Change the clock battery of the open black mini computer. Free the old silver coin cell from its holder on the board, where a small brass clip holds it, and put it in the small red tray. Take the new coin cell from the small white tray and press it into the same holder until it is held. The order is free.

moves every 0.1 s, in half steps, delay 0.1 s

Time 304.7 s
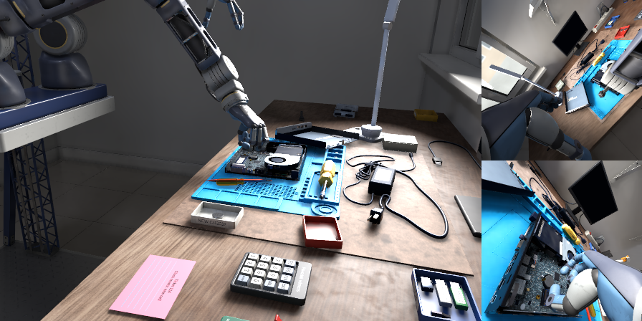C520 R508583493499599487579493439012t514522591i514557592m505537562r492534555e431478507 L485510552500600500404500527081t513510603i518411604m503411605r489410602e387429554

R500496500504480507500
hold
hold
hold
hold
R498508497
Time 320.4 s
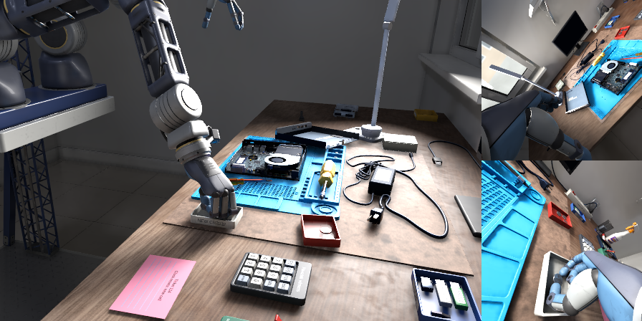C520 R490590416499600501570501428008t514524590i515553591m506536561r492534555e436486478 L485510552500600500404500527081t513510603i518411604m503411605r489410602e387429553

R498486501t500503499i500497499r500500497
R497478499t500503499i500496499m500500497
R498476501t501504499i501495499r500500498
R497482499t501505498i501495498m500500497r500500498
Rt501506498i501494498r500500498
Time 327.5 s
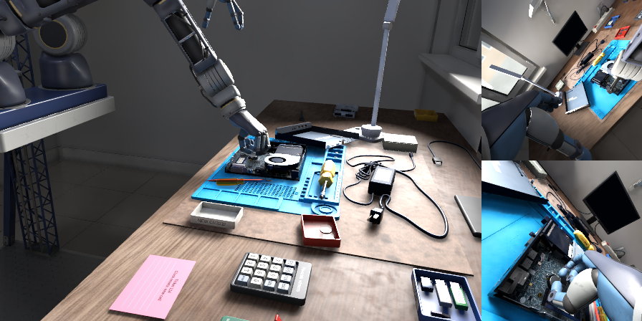C520 R509586493501600499587499452003t514527590i515550592m506536562r492534555e431478501 L485510552500600500404500527081t513510603i518411604m503411605r489410602e387429553

Ri501495500
Ri500495499
Rt501506498i501496497r500500499
Rt500504500i500498500r500499500
Rt500504500
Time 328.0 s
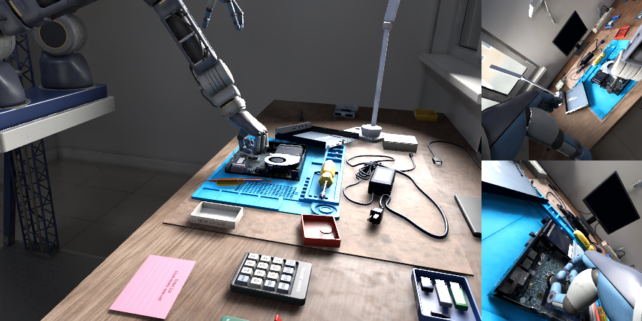C520 R509586493501600499587499452001t514526590i516543591m506536562r492534555e431478501 L485510552500600500404500527081t513510603i518411604m503411605r489410602e387429553

Rt500503501r500500501
Rt500504500
Rt500505500
R497504499t500505500
R497508499t500505500
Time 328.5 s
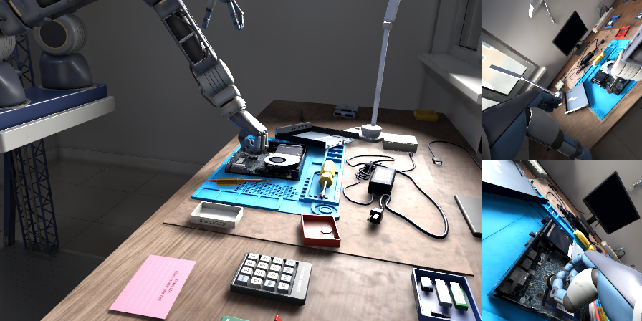C520 R509586493501600499587499452000t515532590i516543592m506536562r492534556e431478501 L485510552500600500404500527081t513510603i518411604m503411605r489410602e387429553

R498510501t501502499i501497498r500500499
R499508503m500500498r500500497
R499510506t502510493i502490493
R498512504501500502500t503518488i503484488m500500497
R498516504t504522485i504481484m500500497r500500498
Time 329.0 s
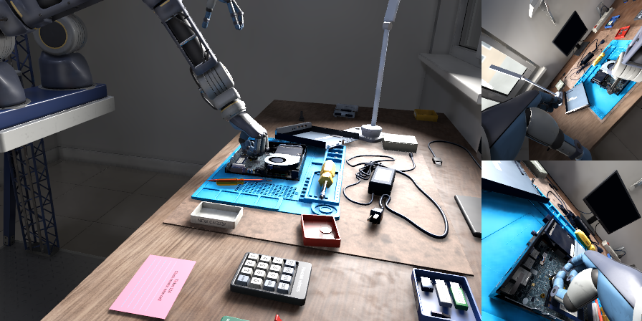C520 R509588493502600499587498451000t514534590i517542590m506536560r492534553e432479502 L485510552500600500404500527081t513510603i518411604m503411605r489410602e387429553

R497520502t504521485r500500498
R495524503m500500497r500500498e507520515
R495528503r500500498
R495528503m500500497r500500498
Rr500500498
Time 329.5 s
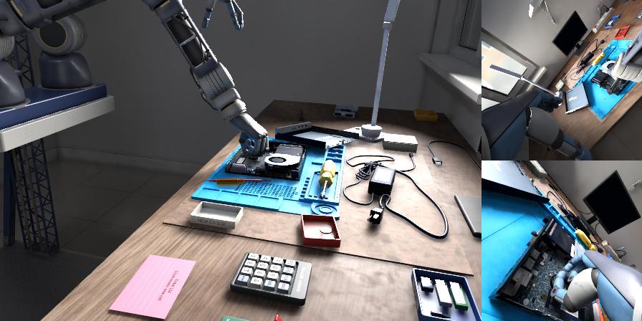C520 R509588493502600499587498451000t514533589i517541590m506536555r492534550e432480504 L484510552500600500404500527081t513510603i518411604m503411605r489410602e388429553

R495528503m500500498r500501498
Rm500501498r500501498
R495526503
R494512501r500501499
R494494501m500501499
R493476500r500501499
R494458499
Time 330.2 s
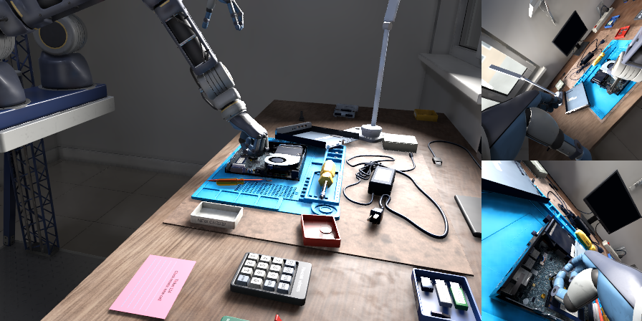C520 R509587494501600500587499451000t514534590i516541591m506538553r492536547e431478502 L485510552500600500404500527081t513510603i518411604m503411605r489410602e387429553

R496458498t505521484i505481483
R497470499
R497484499
Rt504521485i504482484
R497498499
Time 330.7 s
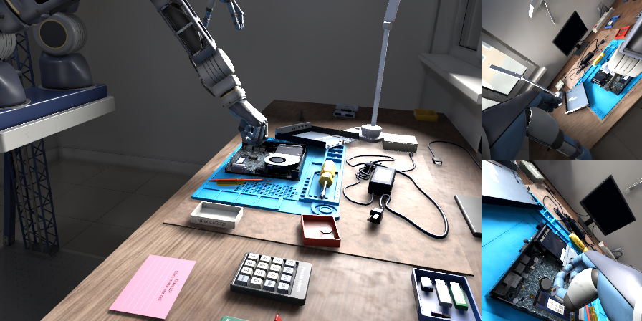C520 R508580493501600499587499451000t514534590i516541591m506538552r492536547e429473499 L485510552500600500404500527081t513510603i518411604m503411605r489410602e387429553

Rt504519487i504484486r500501499
Rt503513491i503489491m500501498r500501498
Rt502508494i502492494
Rt501505496i501496496r500501498
Rt501500499i501500499m500501498
R498500501i501501500m500499501r500500501
R499512498t500500499m500498504r500499503
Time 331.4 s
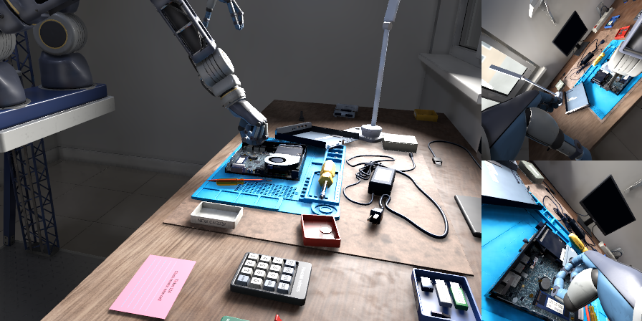C520 R508580493501600499587499451000t514533590i517543591m506539550r492537545e429473499 L485510552500600500404500527081t513510603i518411604m503411605r489410602e387429553

R500526496m500498505r500498504
R500528496i500499499m500499505r500498504
R500522496t501504497i501496497r500499503
R498518497t502513492i502488491
R499514498t503515490i502486489m500500499r500501499
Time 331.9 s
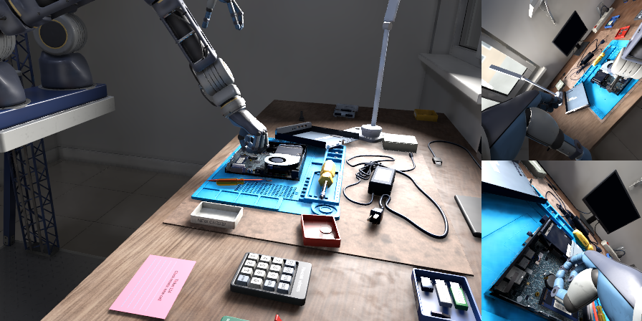C520 R508586492500600500587499451000t514534589i518542590m506537556r492535550e431477501 L485510552500600500404500527081t513510603i518411604m503411605r489410602e387429553

R500510500t502510494i501491494m500500498r500501498
R499506503t502505497i501496497
R499506503t502500500i501500500m500500498r500501498
R498508504t501499501i500501501m500501498
R498512504t500499501m499500500r499500500
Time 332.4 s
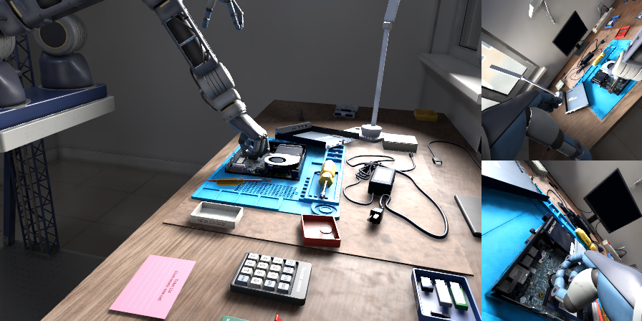C520 R509588492501600499587499451000t514534588i518542589m506537554r492536547e432479501 L485510552500600500404500527081t513510603i518411604m503411605r489410602e387429553

R497516502t502507496i501494496m500500502r500499502
R496520500t504516491i503486490
R494524499t505520487i505483486m500500501r500500501
R493524497m500500499r500500499
Rt505521488r500501498
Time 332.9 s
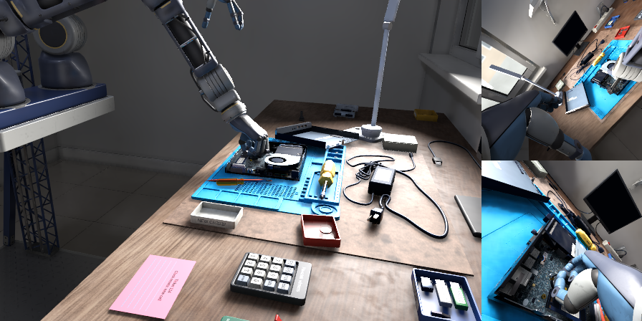C520 R509589493502600500587498451000t513534587i517542589m506537555r492536549e433480503 L484510552500600500404500527081t513510603i518411604m503411605r489410602e387429553

Rm500501498
Ri504482487
R493522500
R493508500t505520489i504484488m500500499r500500499
R491492501t504516492i503487491m500500498r500501498
R493472500t503511495i503491494
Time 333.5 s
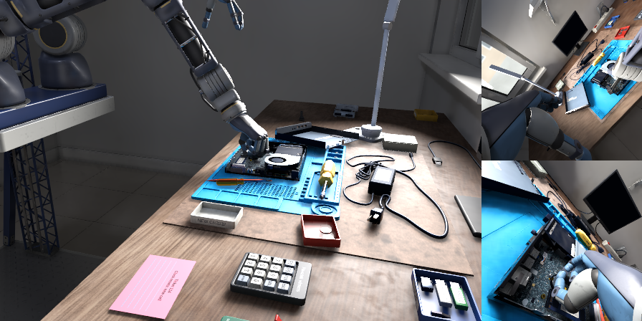C520 R509589493502600500587498451000t513534589i516542590m506538553r492536547e432480502 L485510552500600500404500527081t513510603i518411604m503411605r489410602e387429553

R494456501t502505497i501495496m500501498r500501498e486468492
R497458502t502500499i501499499m500501498
R498470504t501499500i501500500m500500501r500500501
R497482499t501499500m500499504r500499503
R497492499m500498505r500498504
